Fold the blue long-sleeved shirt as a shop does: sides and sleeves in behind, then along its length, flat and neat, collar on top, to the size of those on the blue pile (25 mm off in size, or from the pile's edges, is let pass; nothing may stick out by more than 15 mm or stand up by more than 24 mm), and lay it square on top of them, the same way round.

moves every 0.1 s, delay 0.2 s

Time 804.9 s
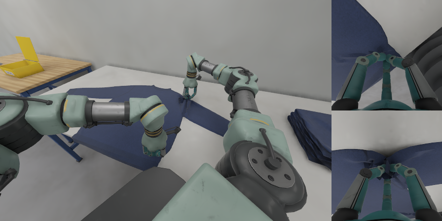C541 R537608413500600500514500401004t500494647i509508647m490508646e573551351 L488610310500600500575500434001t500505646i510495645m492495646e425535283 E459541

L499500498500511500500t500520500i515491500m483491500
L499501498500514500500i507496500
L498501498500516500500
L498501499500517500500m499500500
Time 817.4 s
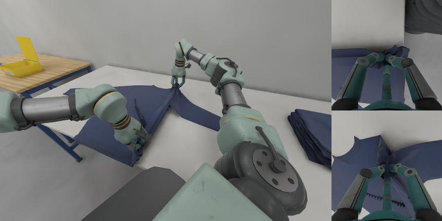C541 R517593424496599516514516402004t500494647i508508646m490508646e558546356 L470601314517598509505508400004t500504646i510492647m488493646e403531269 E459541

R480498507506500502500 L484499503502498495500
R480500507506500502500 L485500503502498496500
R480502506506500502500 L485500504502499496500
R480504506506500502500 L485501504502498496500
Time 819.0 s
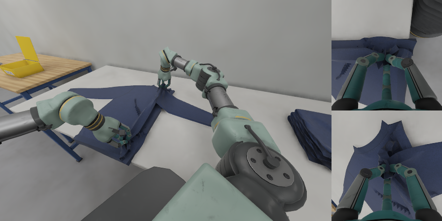C541 R494599434490593535512536408004t500494647i508508646m490508646e545552358 L454604320534592518513514402004t500504646i510492647m488493646e388542257 E459541

L500499498
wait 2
R499499499501500500500 L499500499501500499500
R497501499 L498500499
R494503500502500500500 L495502500501499498500
R491506501503500501500 L494503501501499498500
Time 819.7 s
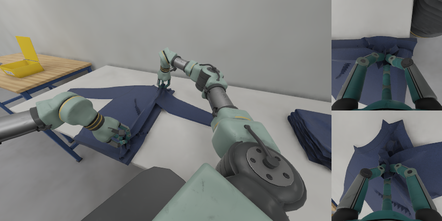C541 R494600434489593536512537408004t500494647i508508646m490508646e545552358 L454604321534592518513514402004t500504646i510492647m488493646e387542257 E459541

R490508502503500501500 L492505501502499497500
R490509503503500501500 L492505502502500497500
R490509503503500501500 L492506502502500497500
R490510502504500501500 L492506502502500497500
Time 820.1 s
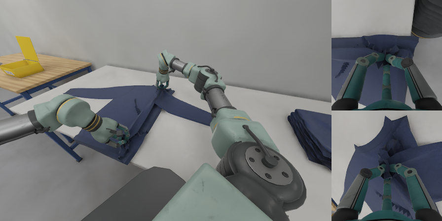C541 R491602435489592538512539409004t500494647i508508646m490507646e544554359 L452606322537591520514515402004t500504646i510492647m488493646e386545256 E459541

R491511501504500501500 L493507501502500497500
R491510501504500501500 L493507501
R492511500503500501500 L494508501502500498500
R492511500502500501500 L494508501502500498500
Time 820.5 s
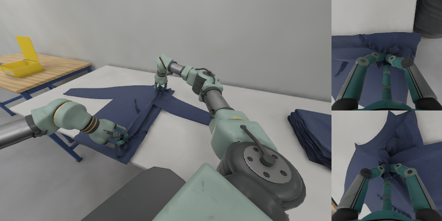C541 R488606436488590541512543410004t500494647i508508646m490507646e542556359 L450608323540589521514517403004t500504646i510492647m488493646e384548254 E459541

R493511500502500501500 L494509501502500497500
R494512500502500501500 L494509500
R495512500502500501500 L495509500501500498500
R495510500 L496508500501500498500
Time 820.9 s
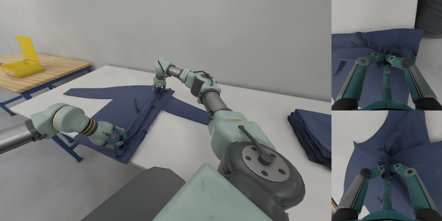C541 R485610437487589543511545411004t500494647i508508646m490507646e541559359 L448612324542588523515518403004t500504646i510492647m489493646e383552253 E459541

R496508500501500501500 L497506500
R497505499501500501500 L498505500
L498502499
R500500498
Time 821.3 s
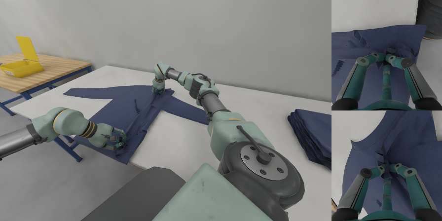C541 R484614437486589544511546412004t500494647i508508646m490507646e540562358 L446614324544587524515519403004t500504646i510492647m489493646e382555252 E459541

hold
hold
R500499499
hold
hold
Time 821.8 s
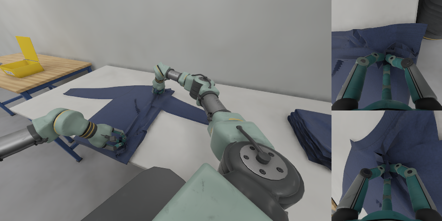C541 R483615437485588545510546412004t500494647i508508646m490507646e540562358 L446615324544587524515519403004t500504646i510492647m489493646e382556252 E459541

Rt500520486i477483481m522485482 Lt500482487i475517481m524514483
Rt500501495i494493493m506495493 Lt500501495i492507492m508505493
Rt500478500i515505500m487506500 Lt500518499i513495499m488494500
Rt500474500i522510501m479511501 Lt500529500i521489500m481489501
Rt500473501i525513502m477513503 Lt500529502i523487502m478486503
Rt500486500i514508501m485508502 L500498499501500499500t500517501i514492501m487492501
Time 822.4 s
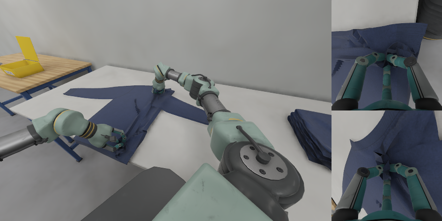C541 R483615438485588545510546412008t500489645i510507644m489507644e540562358 L446615324544587524515519403008t500509644i511493645m488494644e382556252 E459541

Rt500495500i508505501m495503501 Li505497500m495497500
Ri505504501
Rt500501500i505504501 L501499499500500500500i499501500m501501500
R501498498i505504501 Lt500496500i494504499m506504499
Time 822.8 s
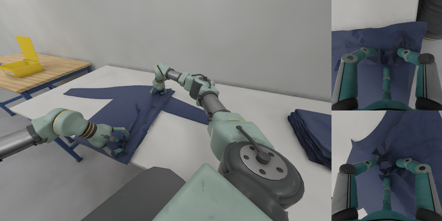C541 R483615438485588545510546412055t500464647i529516646m468518647e540562358 L446615324544586524515519403056t500536646i531482646m469482646e382556251 E459541

L500498498t500492498i489507497m511507497
R501497497 L500497498t500490498i487508496m513507496
R501496497 L499495499t500503501i504497501m495497501
R501494497 L499494499
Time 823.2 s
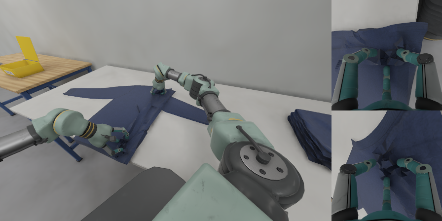C541 R484615438486588545511546412055t500464647i531517646m469518647e540562358 L446615325544586524515519403046t500533646i527485645m474485645e382556252 E459541

R501493497 L499494499
R501492497 L499493499
R501491496 L499493499
R501490496i499500501 L498491499
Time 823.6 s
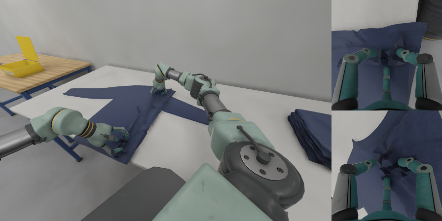C541 R484614437486588545510546412057t500464647i533519647m469518647e541562358 L446614325544586524515519403052t500535647i529483646m471483646e382555251 E459541

R502489495i497498500 L498490499
R502487495 L497487500
R503485494 L497485500
R503482494 L496483500
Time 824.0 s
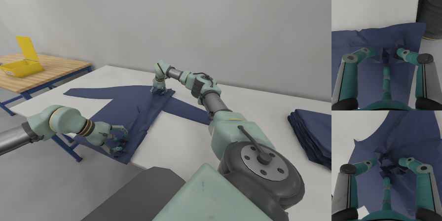C541 R484611436486588545510546412057t500464647i533520647m469518647e542561358 L445611325544586524515519403055t500535647i530482646m469482646e381554251 E459541

R504480493 L496481500
R504477492 L495479500
R505477491 L495477500
R505476492 L495477500
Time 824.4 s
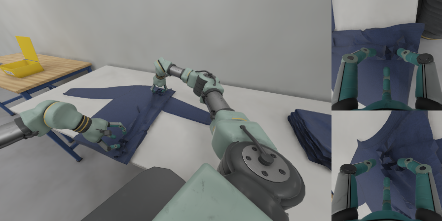C541 R485606435485588545510547412056t500464647i531518647m469518647e544558358 L444607325544586524515519403055t500535647i530482646m469482646e381551251 E459541

R504478492 L495478500
R504480493 L496480501
R503483494 L497483500
R502487495 L498487500
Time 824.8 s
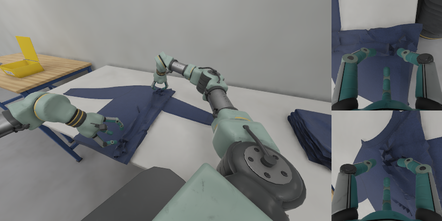C541 R487600433485588545510547412056t500464647i531518647m469518647e547555358 L442600326544586524515519403055t500535647i530482646m469482646e381547250 E459541

R501491496 L499492499
hold
hold
hold
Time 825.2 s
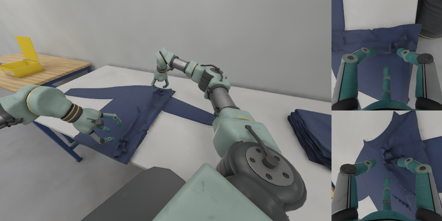C541 R487595432485588545510546412056t500464647i531518647m469518647e548553358 L442595326544586524515519403055t500535647i530482646m469482646e381544250 E459541

R504496495t500501500i499499500m502499500 L500498498500500501500t500496500i497502500m503502500
R509495492499500499500t500504499i494496498m506496498 Lt500488500i490506500m510506500
R518492486497500499500t500501500i499499500m501499500 L501499498499500503500t500488500
R526490480495500498500 L502499497498500505500t500488500i490506500m510506500
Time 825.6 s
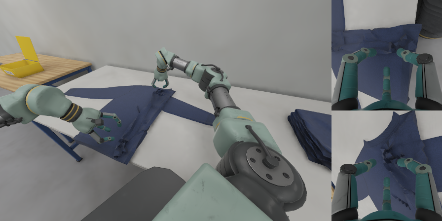C541 R488595431486588545511546412054t500465647i531518647m470518647e549552358 L442595326544586524515519403051t500533647i529483646m470483646e381544250 E459541

R534488474494500498500i501501501 L502499497497500506500t500492500i490506500m510506500
R540488469492500498500 L503499497496500507500i496503500m506503500
R544490466491500497500 L503499497496500508500t500495500i496503500m504502500
R545491464491500497500 L503499497495500508500t500497499i497502499m503502499
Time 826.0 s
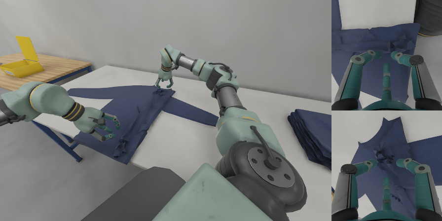C541 R497592425487591540511542410052t500466647i529517647m471517647e556551357 L442595326540589522514518403023t500519647i517490647m482490647e383541251 E459541

R546492463491500497500 L502500497496500508500t500491496i488507494m511507494
R546493463491500497500 L502500497496500508500t500497499i497502499m503502499
R546495463490500497500 L502501497496500509500t500493497i492504496m508504496
R546496463490500497500 L503501497495500509500t500502501i502499502m498498502
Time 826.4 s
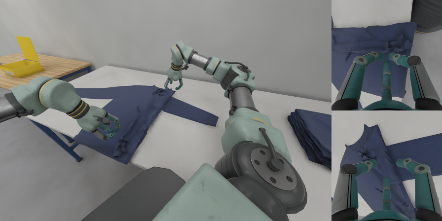C541 R511590413490594531512533406052t500466647i529517647m471517647e570549353 L442595325532593517513514402008t500512645i510494644m490494644e386537255 E459541

R546497463490500497500 L503501497495500509500t500504502i504497503m496498503
R546498463491500497500 L502502497495500508500
R545500463492500497500 L502502498496500508500i504498502m497498502
R544501463492500497500 L501504498496500508500
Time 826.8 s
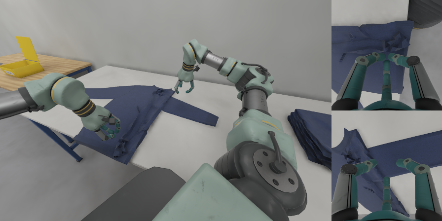C541 R527589402493597521513522403052t500466647i529517647m470517647e583548347 L443596324522597512512509401010t500513646i511494646m489494646e390533258 E459541

R544504463493500498500 L502506498497500507500
R544507463493500498500 L501507498497500507500
R544511463493500498500 L501510498497500507500
R543514463493500498500 L501511498497500507500
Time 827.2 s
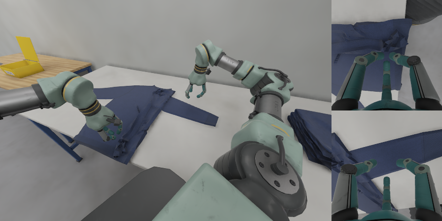C541 R541590390496599513514514402052t500466647i529517647m470517647e594550339 L443598324514599508511506401014t500515647i513492647m487492647e395530262 E459541

R542516464494500498500 L501513498496500507500
R540517465494500498500 L501513498496500506500
R536517468495500498500 L501512498497500505500
R531516472495500498500e519508475 L501511498498500505500e508503507
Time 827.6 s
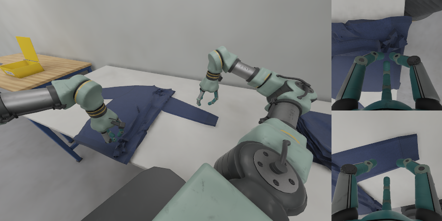C541 R555595378498600506514506401052t500466647i529517647m470517647e605553328 L443602324506600504511503401014t500515647i513492647m487492647e398529265 E459541

R523512479 L501508498498500504500e509504508
R516507485497500499500 L500506498
R509504491 L500503499
hold
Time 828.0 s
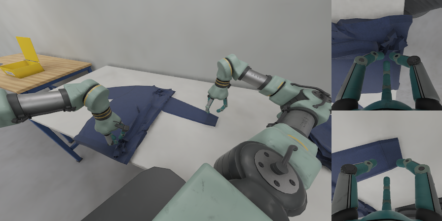C541 R565601370499600501514501401052t500466647i529517647m470517647e612556319 L443606324501600501511501401014t500515647i513492647m487492647e402530268 E459541

hold
hold
L500499498
R500503499500501500500 L500501498
R500508499500502500500 L501503498
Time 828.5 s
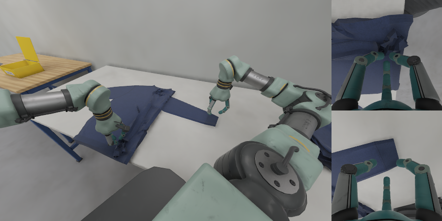C541 R567602368500600500514500401052t500466647i529517647m470517647e614556317 L443607324500600500511500401014t500515647i513492647m487492647e402531268 E459541

R500514498500504500500 L501506497
R500518498501506500500 L501507497
R500520498501506500500 L501506497
R500519498501506500500 L501506497
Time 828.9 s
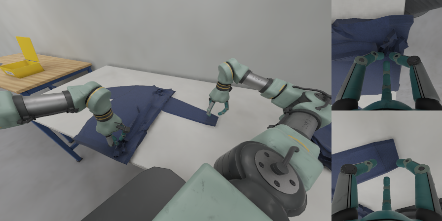C541 R567605368500600500511500401052t500466647i529517647m470517647e614557317 L443608323500600500511500401014t500515647i513492647m487492647e402531269 E459541

R500517498500507500500 L501507497
R500515498500507500500 L501509497
R500514498500506500500 L501510498500500501500
R500509498500504500500 L501509498
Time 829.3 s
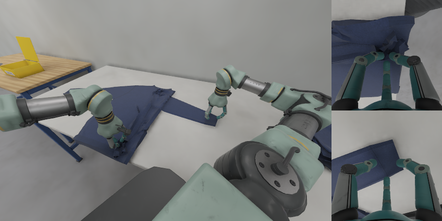C541 R567612368500600500504500400052t500466647i529517647m470517647e614558316 L444611323500600500511500401014t500515647i513492647m487492647e402533269 E459541

R500501498500503500500 L501506498
R501496498 L500504498
R500496499 L500502498
R500499499 L500502498
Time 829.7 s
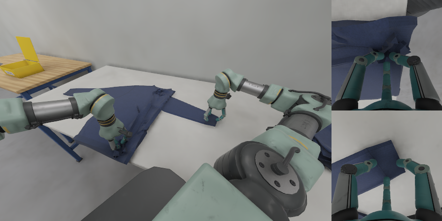C541 R567615368500600500499500400052t500466647i529517647m470517647e615558316 L444614323499600500510500401014t500515647i513492647m487492647e402535270 E459541

R500501499 L500502499
L500502499
R500501498 L500502499
R500501498
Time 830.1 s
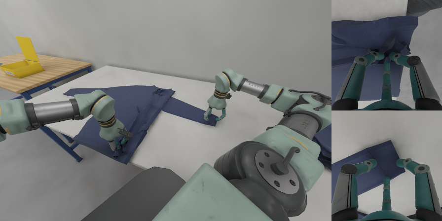C541 R567615368500600500498500400052t500466647i529517647m470517647e615558316 L444615323499600500510500401014t500515647i513492647m487492647e402535270 E459541

hold
hold
hold
hold
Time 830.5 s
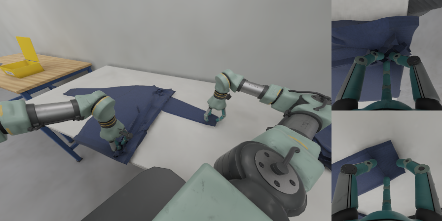C541 R567616368500600500498500400052t500466647i529517647m470517647e615558316 L444616323499600500510500401014t500515647i513492647m487492647e402536270 E459541

R500499499 L500500499
R500500499 L500501499
L500502499
R500501499
L500501498
R500501499
